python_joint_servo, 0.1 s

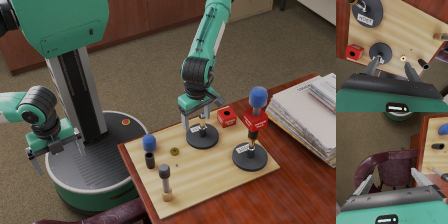R joints 83 39 -73 89 -96 102 -131, 651 -225 247, 0 0 -100, 0 100 0, 110. L joints 95 37 -104 88 94 -79 -126, 655 214 157, 0 0 -100, 8 -100 0, 76. Torso joints 617. Camera 1372 -248 1036, -64 32 -70, 50 86 -6
right.servo_j([1.442, 0.675, -1.271, 1.557, -1.682, 1.779, -2.288])
right.gripper.move(0.110)
left.servo_j([1.654, 0.651, -1.822, 1.529, 1.647, -1.370, -2.198])
left.gripper.move(0.076)
torso.move(0.617)

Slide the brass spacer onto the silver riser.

right.servo_j([1.442, 0.676, -1.271, 1.558, -1.681, 1.780, -2.287])
left.servo_j([1.645, 0.589, -1.844, 1.528, 1.636, -1.338, -1.970])
